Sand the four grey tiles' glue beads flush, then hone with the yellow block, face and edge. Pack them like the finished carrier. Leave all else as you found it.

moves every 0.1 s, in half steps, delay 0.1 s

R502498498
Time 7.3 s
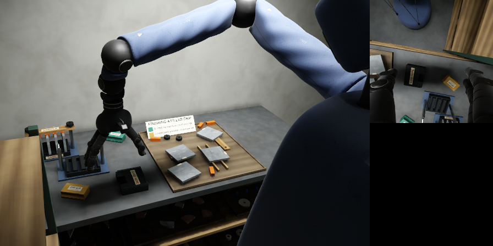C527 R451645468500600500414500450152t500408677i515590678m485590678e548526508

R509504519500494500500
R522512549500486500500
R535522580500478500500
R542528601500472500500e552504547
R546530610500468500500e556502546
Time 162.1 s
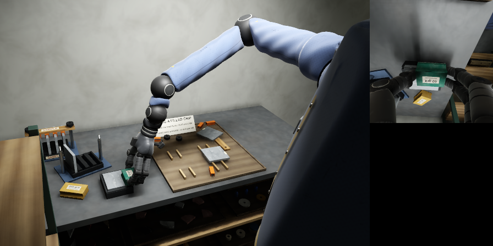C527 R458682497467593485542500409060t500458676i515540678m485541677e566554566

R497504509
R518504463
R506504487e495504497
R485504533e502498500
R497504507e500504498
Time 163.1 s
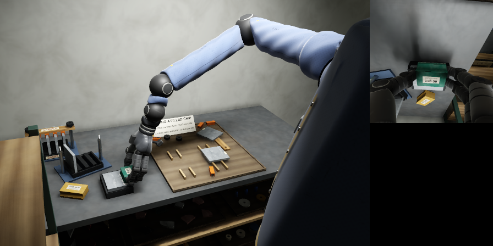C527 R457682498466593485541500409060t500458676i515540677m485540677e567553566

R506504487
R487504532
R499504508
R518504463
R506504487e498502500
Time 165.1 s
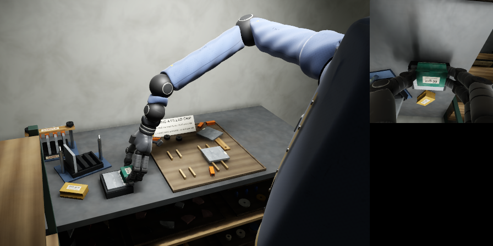C527 R457682498466593485541500409060t500458676i515540677m485540678e567554566

R506504487
R487504532e500498498
R499504508
R518504461
R508504487
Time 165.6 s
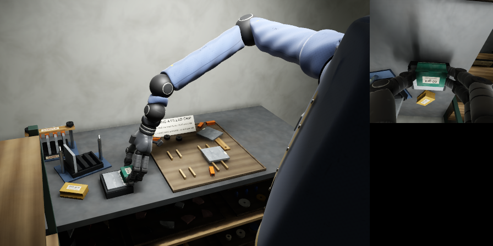C527 R459682494466593485542500409060t500458676i515540677m485541678e566554566

R487504532
R497504509
R518504461e489504496
R506504487
R487504532
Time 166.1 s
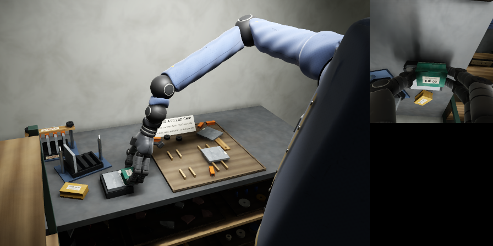C527 R458682497466593485541500409060t500458676i515540677m485541678e566554566

R499504508
R520504460
R508504485e496502499
R482504539e502494502
R481504546e506502501
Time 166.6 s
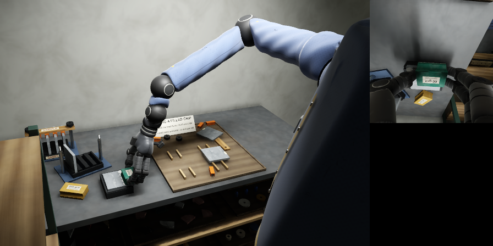C527 R457682499466593485541500409060t500458676i515541677m485541678e567553566

Re504504501
hold
hold
R518504461
R529504437
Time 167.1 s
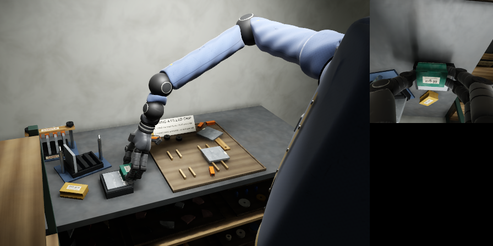C527 R457682499466593485541500409060t500458676i515540677m485540678e567553566

R509504478
R487504532
R499504508
R520504460e494504499
R506504487e493502497
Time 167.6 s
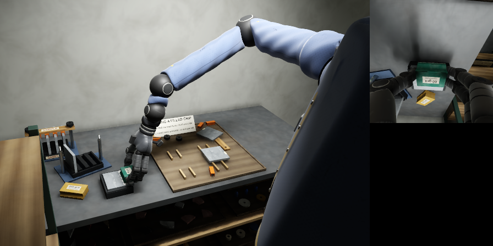C527 R458682495466593485541500409060t500458676i515540677m485540678e566554566

R485504533e502502500
R497504509e502506500
R520504460e496508499
R508504487e498502500
R485504537
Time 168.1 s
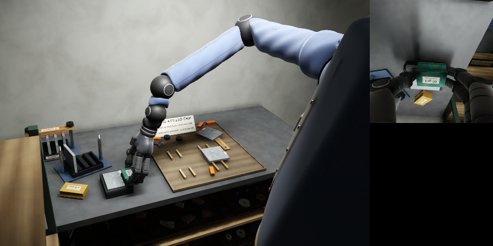C527 R458682495466593485542500409060t500458676i515541677m485541678e566554566

R490504528
R506504489
R512504476
hold
hold
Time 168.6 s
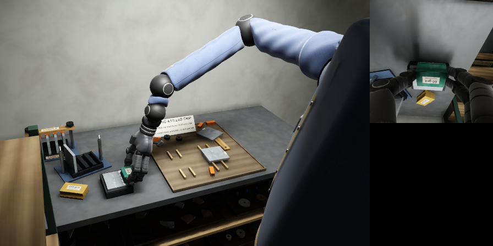C527 R458682497466593485541500409060t500458676i515540677m485540678e567554566

hold
R501478492
R498452490
R497440492
R499446494e504472501
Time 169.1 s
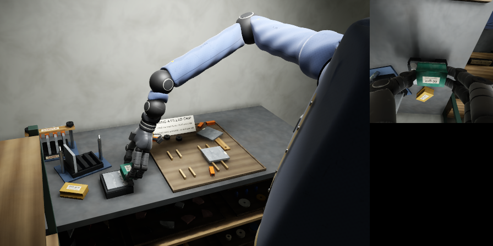C527 R457673496466593485541500409060t500458676i515540677m485541678e567550567

R499464494e500480500
R497480496
hold
R500494498
hold
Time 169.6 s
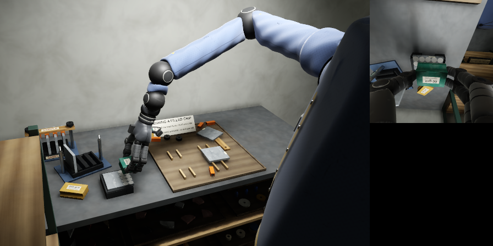C527 R457669496467593485541500409060t500458676i515540677m485541678e567547567

hold
hold
R517498507494500515500e559510517
R533496519487500530500e627526533
R546494525484500537500
R546494523482500539500
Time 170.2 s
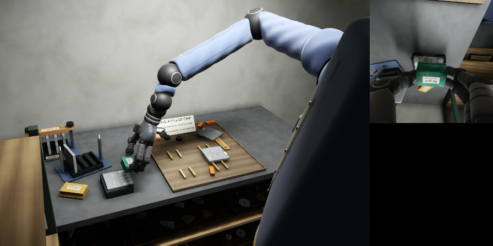C527 R462669499452585478541500409060t500458676i515540677m485541678e588551571

R542494522482500541500
R540496522480504540500
R540498524467514537500
R538498522452526530500e616546488
R531498517438540506500e575526490
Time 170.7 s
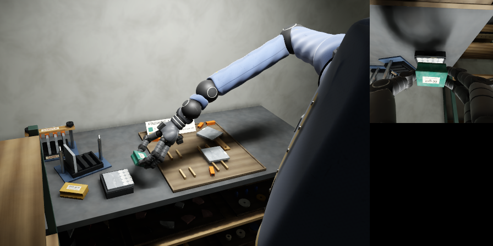C527 R471668504428561467535492407060t500458676i515540677m485541678e623564572

R518496509428550483500e540514494
R509498503425552471500e522508497
R504500499424550469500e514508498
R504500499426548469500
R504502499428548469500
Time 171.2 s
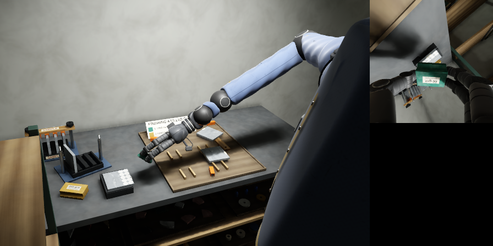C527 R474668507423553465485432428060t500458676i515540677m485541678e629567571

R502500500426550469500
R502502498424552469500e502508498
R502500498424552469500
R501502496424550469500
R504502497422550468500
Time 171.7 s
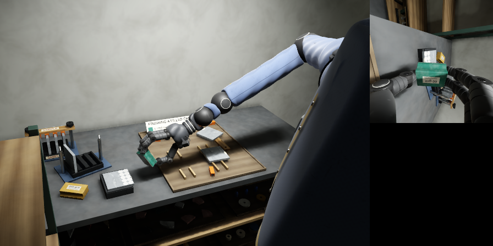C527 R475669507422552466443418504060t500458676i515540677m485541678e631569570

R502502498422550470500
R502504498422550470500e502508498
R502504498422550468500
R503506495422550468500
R509520493433540476500
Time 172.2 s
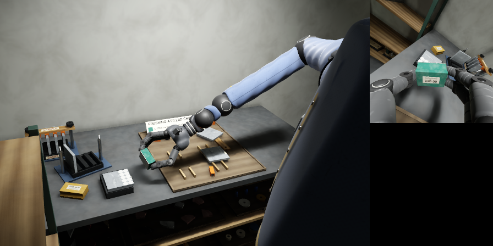C527 R475671507421551465445469577060t500458676i515540677m485541678e632572570

R519544489452526489500
R521556489471514498500
R513552492488504500500e490524498
R505536495e486512500
R502520498
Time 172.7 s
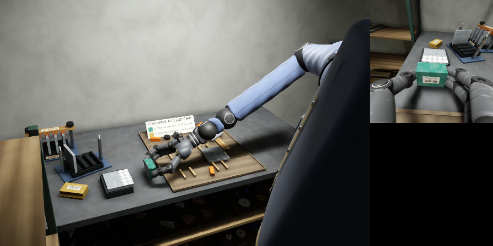C527 R478683505420546462458501591060t500458676i515540677m485541678e631579569

R501506496
hold
R502498498500502500500
hold
hold
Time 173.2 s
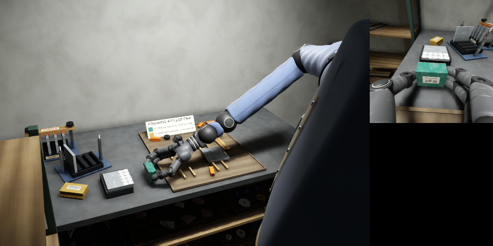C527 R479685505419546463459501591060t500458676i515540677m485541678e631579568

hold
R482500489
R465502481
R454504477502500498500
R454504479502502498500
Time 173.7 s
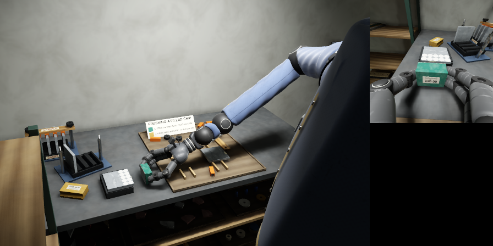C527 R472686502420547463459501591060t500458676i515540677m485541678e624582569

R460502480502502498500
R469502483
R478498487
R484498490e480502501
R491498493
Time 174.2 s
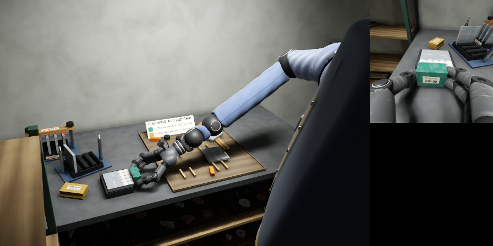C527 R464687499420548464459501591060t500458676i515540677m485541678e616585569

hold
hold
R497498496
R495498495
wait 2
R505498477
R509498466
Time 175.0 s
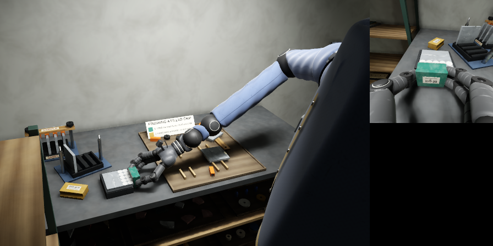C527 R464687499420548464459501591060t500458676i515541677m485541678e615585569

R494498501
R478496538
R491496507i500481497m500480496e494496501
R512498462
R502498486
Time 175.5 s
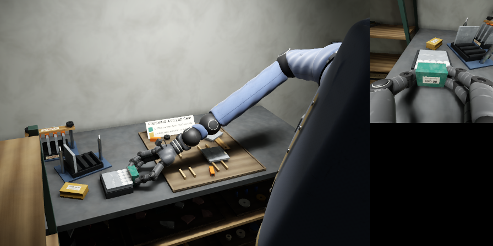C527 R463687499420548464459501591060t500458676i515541677m485541678e615585569

R484498529
R495496505
R514498459
R504498485e498500500
R483496531e492490503
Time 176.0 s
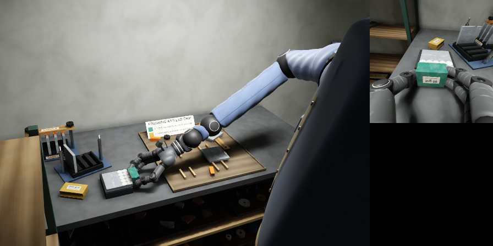C527 R464687497420548464460501591060t500458676i515541677m485541678e615586569

R493496507
R514498459
R504498485
R485498531
R493498507
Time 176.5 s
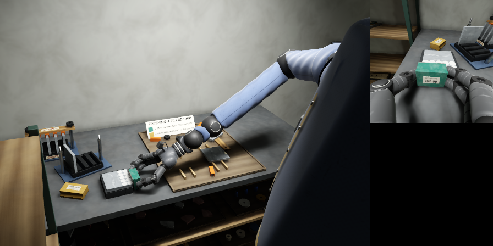C527 R463687499420548464460500591060t500458676i515541678m485541678e615585569

R514498459e500506498
R504496485e496498501
R483494531
R493496505
R514500459
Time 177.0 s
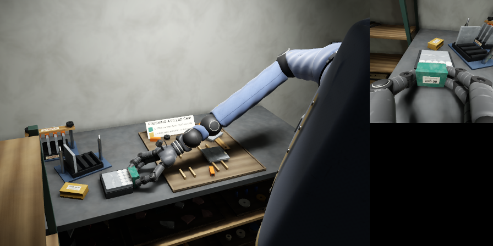C527 R463687500420548464459501591060t500458676i515541678m485541678e615585569

R504498485
R483496531
R493496505e496496501
R514498459e498504498
R502498486e500502500
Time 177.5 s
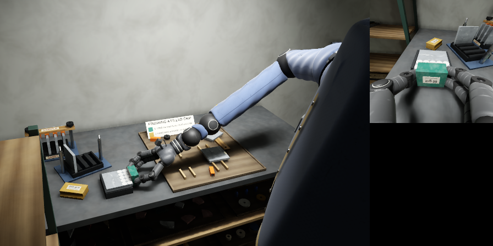C527 R463687498420548464459501591060t500458676i515541678m485541678e615585569

R483498531e492496501
R493496505
R514498459
R504498485
R485498531
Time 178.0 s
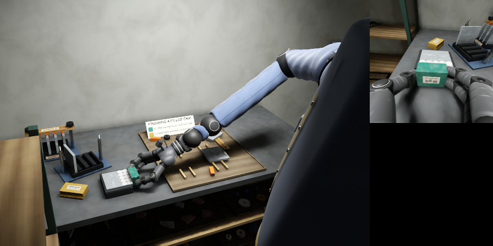C527 R464687496420548464459501591060t500458676i515541678m485541678e615585569

R493498505
R512498460e500506498
R503498483e496500501
R483496531
R493496505
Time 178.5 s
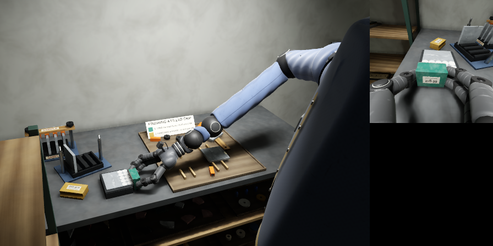C527 R462687500420548464459501591060t500458676i515541678m485541678e615585569

R512498460
R503498483
R484498529
R493496505e494496501
R512498462e498504498
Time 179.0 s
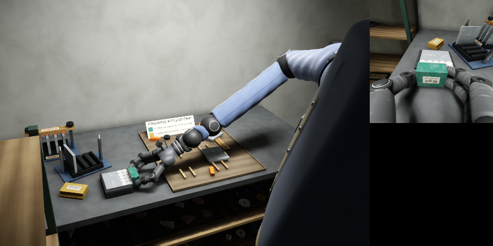C527 R462687501420548464460500591060t500458676i515541678m485541678e615585569

R502498486e498504498
R484498529e494496501
R493496505
R514498457
R511498468
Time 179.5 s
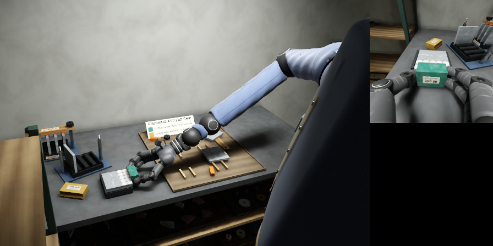C527 R463687498420548464460501591060t500458676i515541678m485541678e615585569

R495498505
R490496516
hold
hold
hold
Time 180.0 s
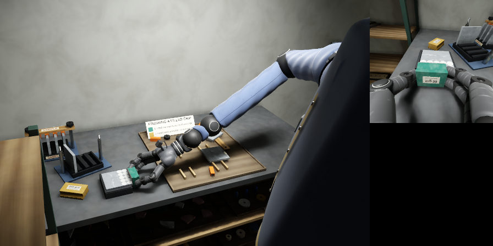C527 R463687498420548464459501591060t500458676i515541678m485541678e615585569

hold
R505498479
R507498469
R492498503
R478496540e492490503
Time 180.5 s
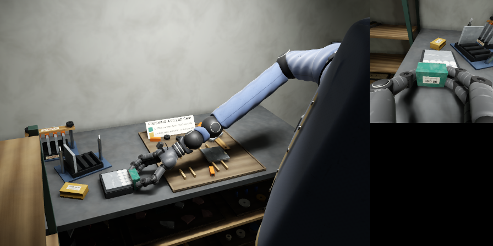C527 R463687498420548464460501591060t500458676i515541678m485541678e615586568

R491496507e494492503
R512498460
R501498484
R482496529
R493496505
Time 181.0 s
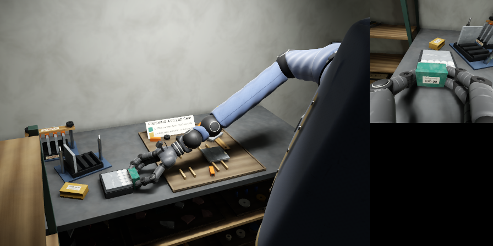C527 R462687501420548464459500591060t500458676i515541678m485541678e615585569

R512500460
R501498484e496504499
R482496529e490494502
R491496505e494498501
R512498460e502508498
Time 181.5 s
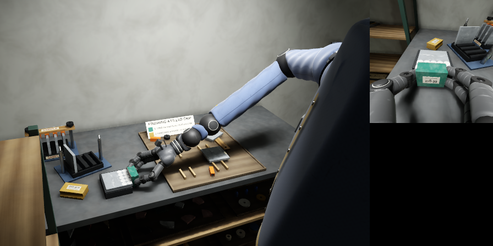C527 R462687500420548464459501591060t500459676i515541678m485541678e614585569

R501498484e498504498
R482498529e494496501
R493498505e496500501
R512498458
R501498484
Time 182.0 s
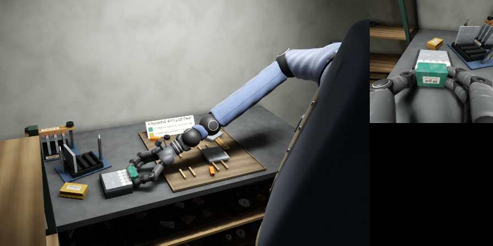C527 R464687496420548464460501591060t500458676i515541678m485541678e615585569

R482496529
R492496503
R512498460
R501498484e496502499
R480496529e490492502
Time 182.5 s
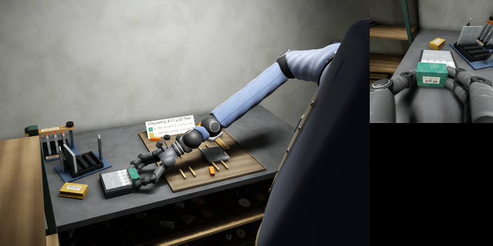C527 R463687497420548464459501591060t500458676i515541678m485541678e615586569

R491496505e494498501
R510500460e498508498
R501498484i500479496
R482496527
R492498503
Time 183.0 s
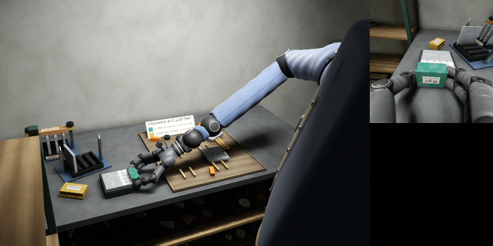C527 R462687500420548464459501591060t500458676i515540678m485541678e614585569

R510498460
R501498484
R482496527
R491496505e494496501
R510498460e496504499
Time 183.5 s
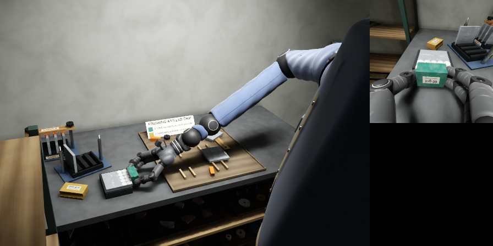C527 R462687500420548464459501591060t500458676i515541678m485541678e615585569

R500498484e498502500
R482498527e494498501
R491496505e496500501
R512498458e500508498
R501498482e496504499
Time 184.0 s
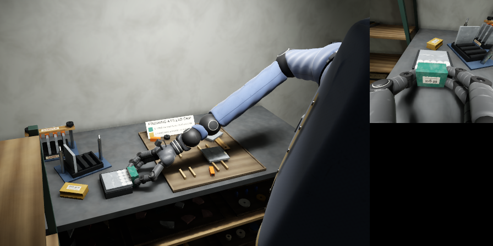C527 R464687496420548464460501591060t500458676i515540678m485541678e615585569

R482498527
R491498505
R510498460
R501498484
R482496527
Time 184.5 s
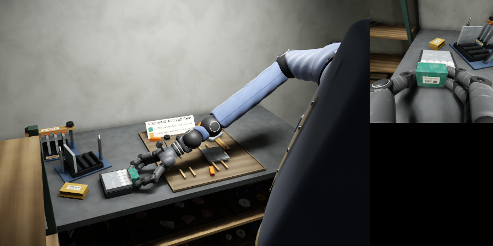C527 R463687499420548464460501591060t500458676i515540678m485540678e615586569

R490496504
R512498458e498506498
R507498467e498502500
R490496504e494498501
R488496512
